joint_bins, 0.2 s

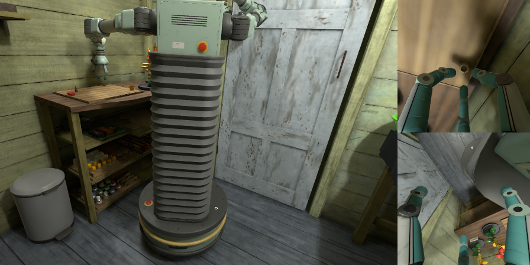R joints 103 27 -49 140 -98 139 162, 238 -138 1171, 0 0 -100, 0 100 0, 142, tips 0 -82 147, 71 41 147, -71 41 147. L joints 78 68 -92 51 -112 91 68, 458 651 870, 0 -1 -100, -38 93 -1, 36, tips 0 26 146, 22 -13 147, -23 -13 146. Torso joints 382. Base. Camera -1017 -82 1117, 92 1 -39, 4 -100 6

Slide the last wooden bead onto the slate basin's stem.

128 128 128 128 128 128 128 255 128 128 128 128 128 128 128 128 128 124 127 129 126 131 124 128 65 128 128 128 128 128 128 128 128 128 128 128 128 128
